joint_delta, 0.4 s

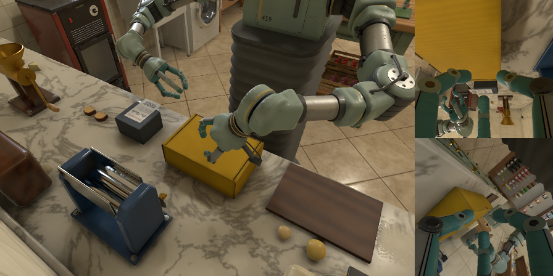R joints 28 66 -40 107 -75 75 62, 386 -219 126, -4 88 -48, -34 44 83, 32, tips 0 -24 147, 21 12 146, -21 12 146. L joints 77 26 -74 75 -102 90 40, 565 31 160, -11 -58 -81, 91 27 -31, 41, tips 0 29 146, 25 -14 147, -25 -14 146. Torso joints 456. Base. Camera 948 294 662, -57 -40 -72, -56 83 -3

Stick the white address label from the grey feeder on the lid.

R403533536358634483508501t500500500i500500500m500500500 L597418378484403562461494t500498500i497501499m503502500 B500500500
